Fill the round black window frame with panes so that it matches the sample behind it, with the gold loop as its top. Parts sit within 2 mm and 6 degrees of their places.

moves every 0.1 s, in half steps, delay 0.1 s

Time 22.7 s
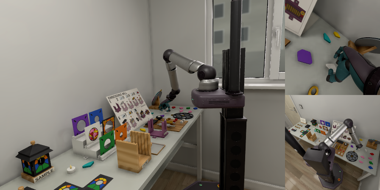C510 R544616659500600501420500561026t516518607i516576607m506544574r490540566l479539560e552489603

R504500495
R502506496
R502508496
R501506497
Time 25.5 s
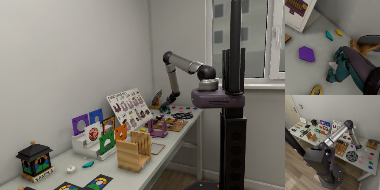C510 R544621659500600501420500561026t516518607i516576607m506544574r490540566l479539560e551493605

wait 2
R505496501
R509492504499498498500i500500501
R513492511t500499500
R515492512
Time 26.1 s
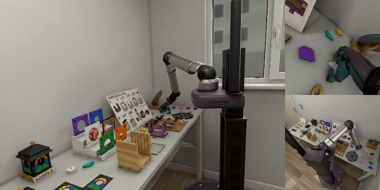C510 R545621659500600500420500560027t516518606i516576607m506544574r490540566l479539560e551494605

hold
R508496505
hold
Rt501505500i501495500
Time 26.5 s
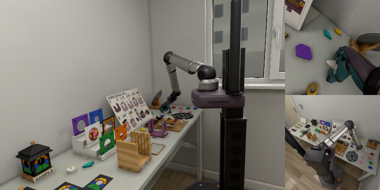C510 R546620661501600500420501560027t516517606i516576608m506544574r490540566l479539560e553493606

hold
Ri501495500
Rt500502500i500495500
Ri500495500
